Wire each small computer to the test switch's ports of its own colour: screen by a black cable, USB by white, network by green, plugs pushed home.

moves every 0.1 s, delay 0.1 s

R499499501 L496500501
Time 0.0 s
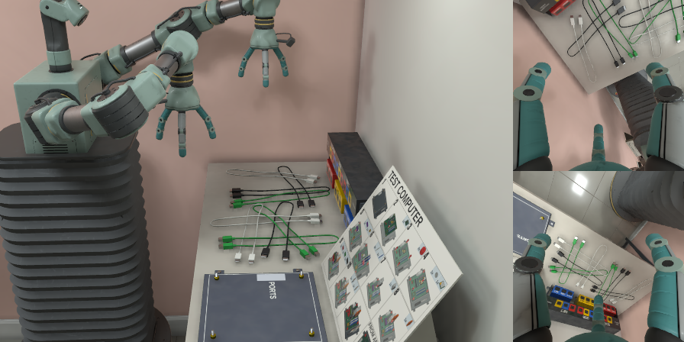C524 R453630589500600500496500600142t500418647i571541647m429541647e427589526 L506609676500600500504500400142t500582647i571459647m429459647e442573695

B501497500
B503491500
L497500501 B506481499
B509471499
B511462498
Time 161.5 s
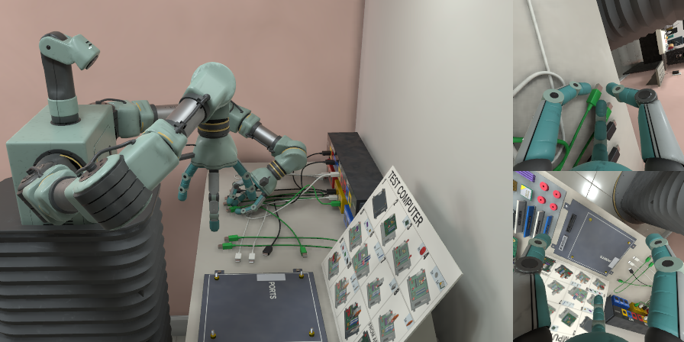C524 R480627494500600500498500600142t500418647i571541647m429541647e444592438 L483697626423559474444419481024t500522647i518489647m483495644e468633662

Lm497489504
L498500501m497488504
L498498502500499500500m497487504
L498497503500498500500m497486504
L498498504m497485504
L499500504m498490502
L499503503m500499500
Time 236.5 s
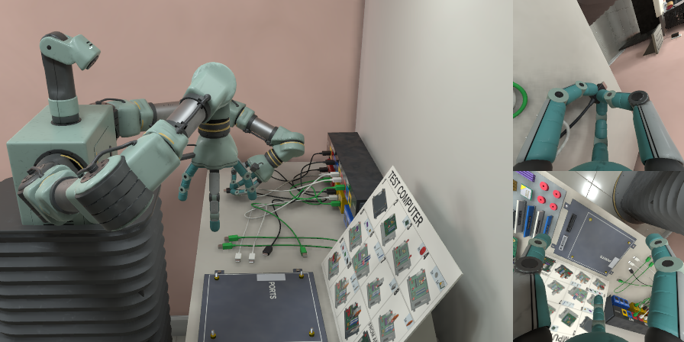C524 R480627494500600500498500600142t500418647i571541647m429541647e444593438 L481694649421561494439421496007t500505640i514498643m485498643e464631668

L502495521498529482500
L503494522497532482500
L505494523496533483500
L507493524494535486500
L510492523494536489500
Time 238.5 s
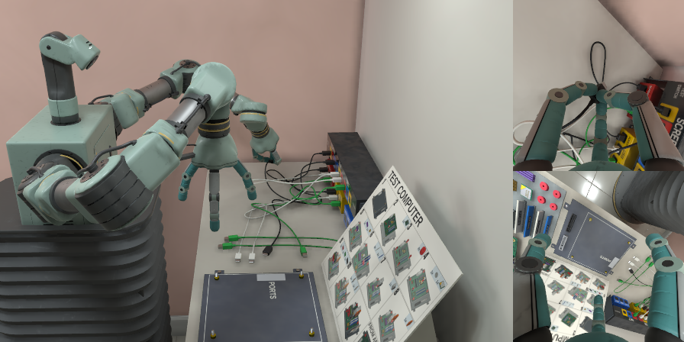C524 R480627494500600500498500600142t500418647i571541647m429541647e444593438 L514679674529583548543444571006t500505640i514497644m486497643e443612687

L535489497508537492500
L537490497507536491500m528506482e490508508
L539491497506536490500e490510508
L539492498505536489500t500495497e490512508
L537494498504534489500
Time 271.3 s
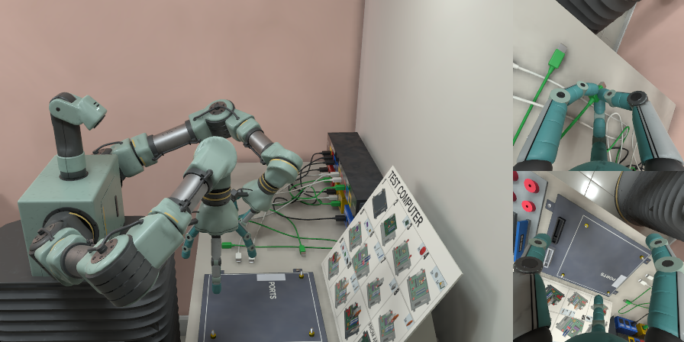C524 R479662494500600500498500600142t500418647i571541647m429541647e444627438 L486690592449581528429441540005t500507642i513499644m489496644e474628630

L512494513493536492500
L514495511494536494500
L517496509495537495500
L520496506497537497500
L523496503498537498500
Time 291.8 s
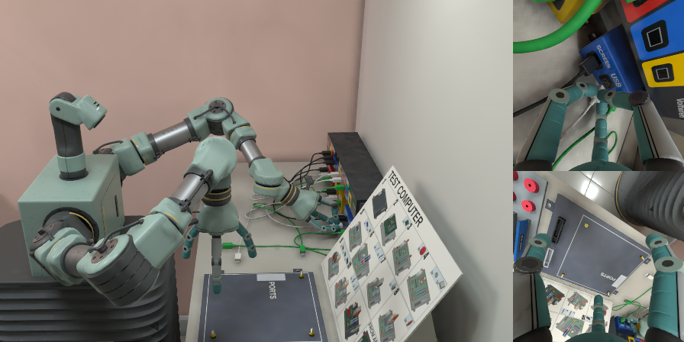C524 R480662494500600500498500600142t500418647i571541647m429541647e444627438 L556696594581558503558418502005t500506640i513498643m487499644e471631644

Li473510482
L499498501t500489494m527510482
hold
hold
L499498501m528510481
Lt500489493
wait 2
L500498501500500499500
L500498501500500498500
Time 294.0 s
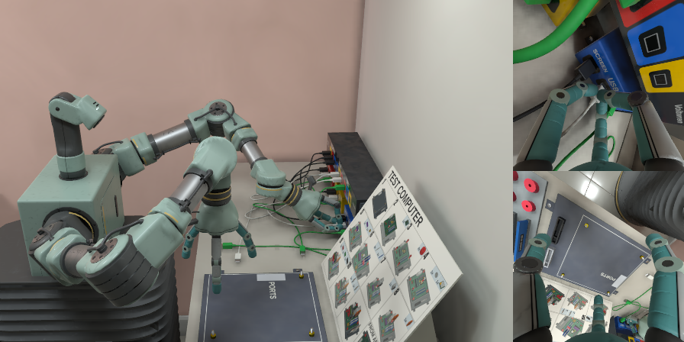C524 R479662494500600500498500600142t500418647i571541647m429541647e444627438 L558696594583556503556417503005t500506641i513498644m487498644e472633644

L507499502
L508499502
L509499502
L510499502e503502494
L510499502
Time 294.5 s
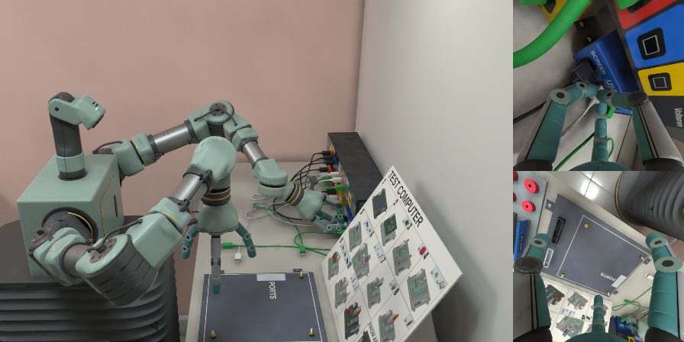C524 R479662494500600500498500600142t500418647i571541647m429541647e444627438 L560695594582556503556417503005t500505640i513498644m487498644e472633644

L510499502
L510499502i473512481
hold
hold
L504499502t500491495i473512482m527512482
L498499502t500497498i479508488m520508488
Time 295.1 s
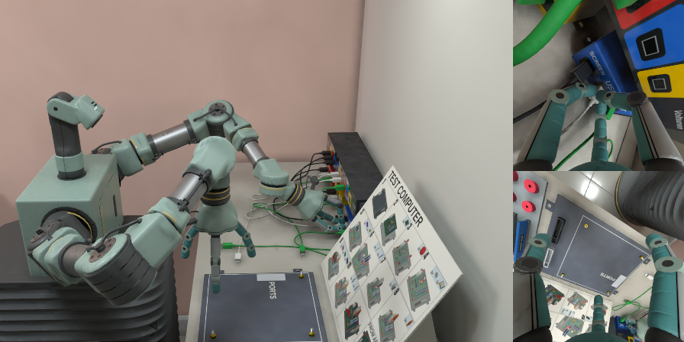C524 R479662494500600500498500600142t500418647i571541647m429541647e445627438 L560695594582557504557418504004t500504640i513497644m487497644e472633642

L497499502t500507503i493500497m507500497
Lt500515506i504494502m496494502
L497494501t500515506i505493502m495493502
L493490501t500512504i507491503m494492503
L486485500t500508502i507492502m493491502
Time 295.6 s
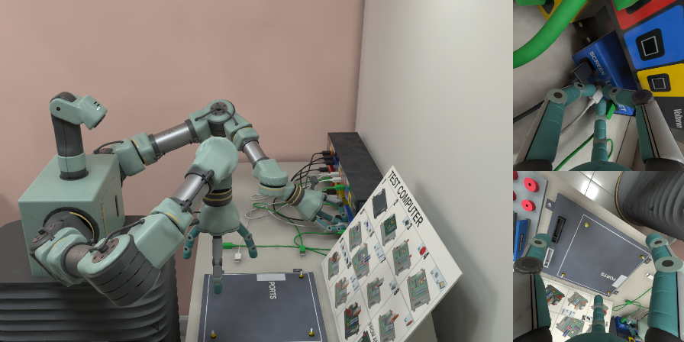C524 R480662494500600500498500600142t500418647i571541647m429541647e444627438 L560695594583556503556417503017t500516645i515494645m484494645e472632643

L481482500501502501500t500507501i507493501m494492501
L478482499502509505500t500502500i505496501m498497500
L478484498503518510500t500499500i500501500m501501500e484483520
L478486497503525515500i498503500m502503500e482482521
L477488496503530517500t500497500i497503500m503503500
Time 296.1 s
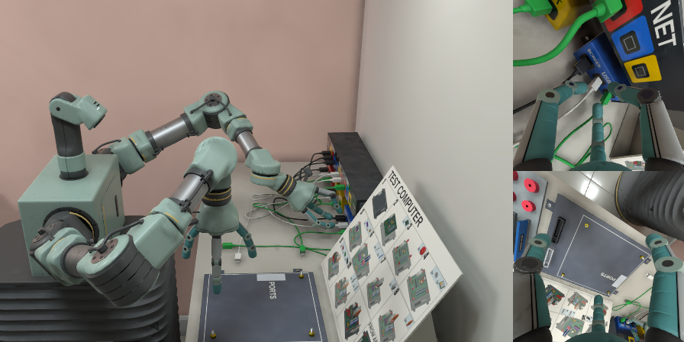C524 R479662494500600500498500600142t500418647i571541647m429541647e444627438 L553689594580560497560420496035t500524647i523485647m479486647e467626648

L478490494503531516500t500496498i496503498m504503498
L479493493502532513500t500498500i498501500m502501500
L481496492499534507500i499501500
L483499493496536502500
L485502494493537497500
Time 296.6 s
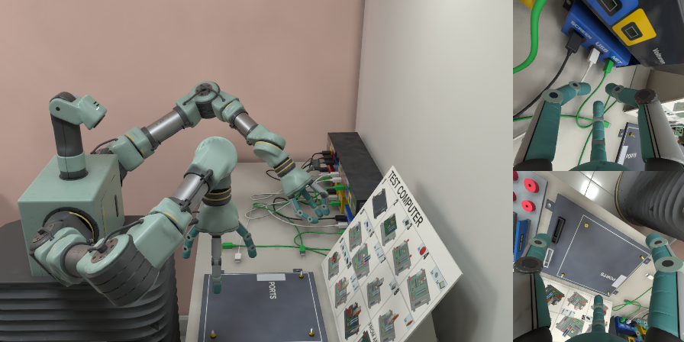C524 R479662494500600500498500600142t500418647i571541647m429541647e444627438 L544686591559575472567434467026t500520646i519489646m482489647e461623657

L486503495492537495500
L486504493492537495500
L486505492492538495500
L486505491492537495500
L487506492492535495500
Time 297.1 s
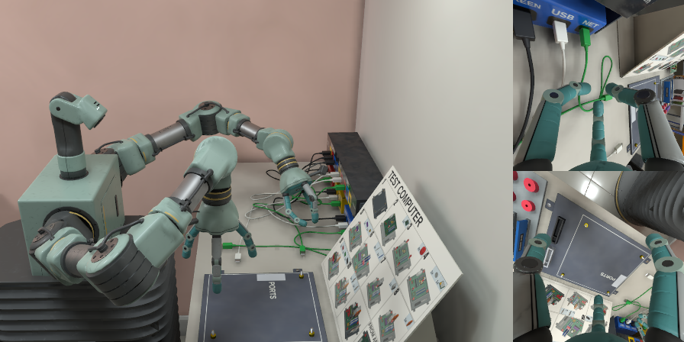C524 R480662494500600500498500600142t500418647i571541647m429541647e444627438 L537688586533568435536427442026t500521647i519489647m482489647e461642668

L488504492493531495500
L490503493494526495500
L492501495496520496500
L494501496497513497500
L497500498498508499500
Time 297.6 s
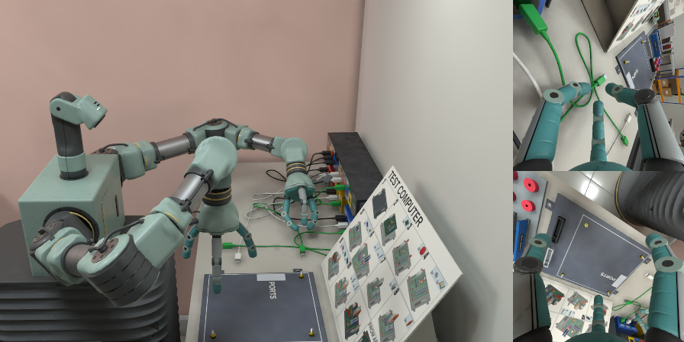C524 R480662494500600500498500600142t500418647i571541647m429541647e444627438 L532690583505560420505420441026t500521647i519489647m482489647e466654664

hold
L499499500500501500500
hold
hold
L499499499501500499500
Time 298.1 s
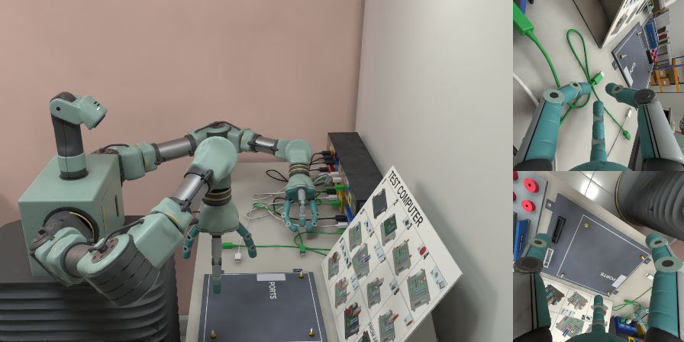C524 R480662494500600500498500600142t500418647i571541647m429541647e444627438 L531690582500558419500419442026t500521647i519489647m482489647e468655662

L498501492505501499500
L498504482509502500500
L498506471513503500500
L498508466515503500500
L498509470514503499500
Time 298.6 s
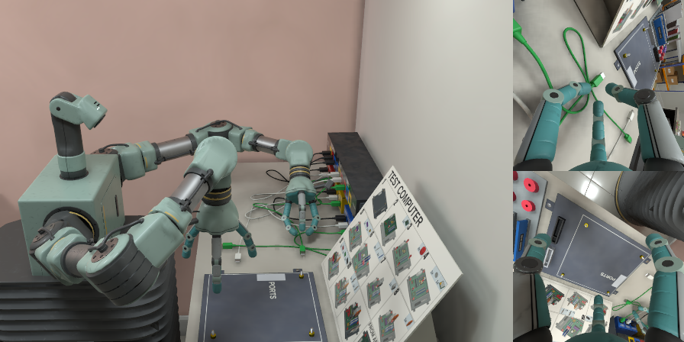C524 R480662494500600500498500600142t500418647i571541647m429541647e444627438 L531692577499565424499424435026t500521647i519489647m482489647e470653657

L498510479510502499500
L498511489
L498511496502501500500
L494508500500503500500
L490504501500506500500
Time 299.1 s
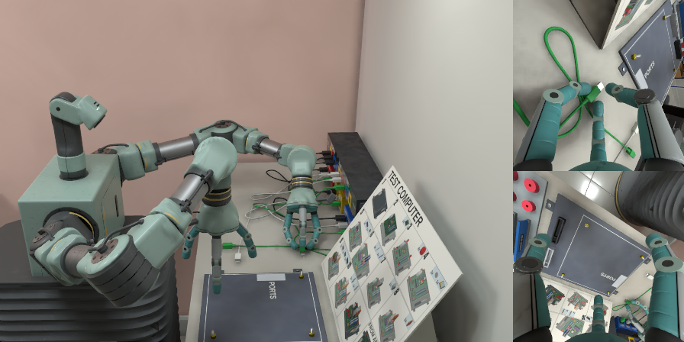C524 R480662494500600500498500600142t500418647i571541647m429541647e444627438 L530697568497575434496434425026t500521647i519489647m482489647e474650648

L486501502500509500500i499500500
L484500503500510500500m499500500
L484500504498511501500
L484501505495510501500i498498500
L486501506491510502500m499499500
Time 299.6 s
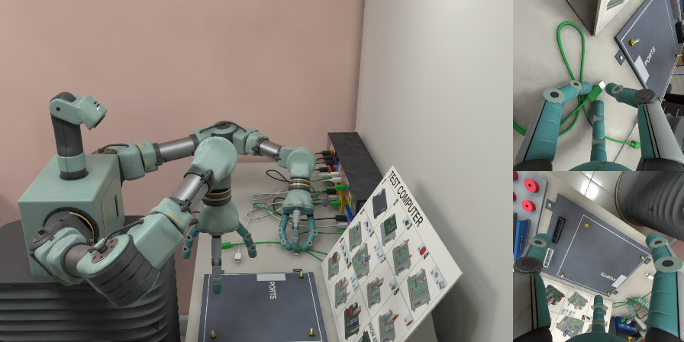C524 R480662494500600500498500600142t500418647i571541647m429541647e444627438 L525698569489575434487434426025t500521647i519491647m482490647e474650649

L488502507488508503500
L492501505490506503500i498497500
L495501503i497497500m499498500
Li497496500
Li497495500m498498501
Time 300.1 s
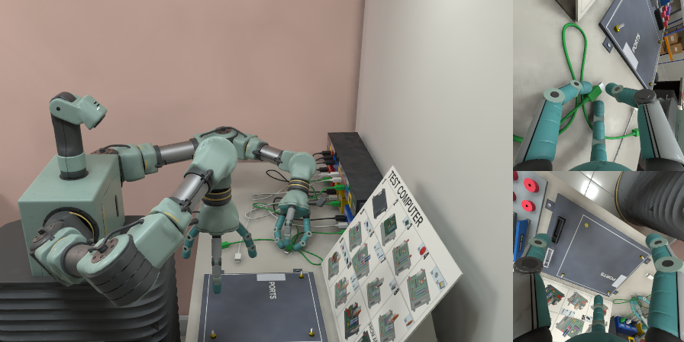C524 R480662494500600500498500600142t500418647i571541647m429541647e444627438 L521698571480565427481424437025t500521647i519492647m482490646e473656652

Li497495500
L499501501499500501500
L502502502496505502500i497495500
L504503503493509503500t500496500i495499500m502501501
L504503502493509503500t500495498i495501498m504502498
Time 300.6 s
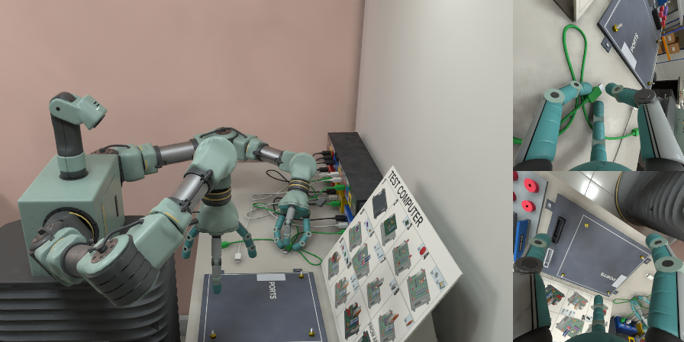C524 R479662494500600500498500600142t500418647i571541647m429541647e444627438 L521698571478564426481423439025t500521647i518491646m482490646e474657651

L502503501t500488495i487506494m514507493
Lt500482491i480510488m522511487
L498501501t500486493i482508490m519509489
Lt500495498i487504494m514505494
Lt500491496i480507489m520508489
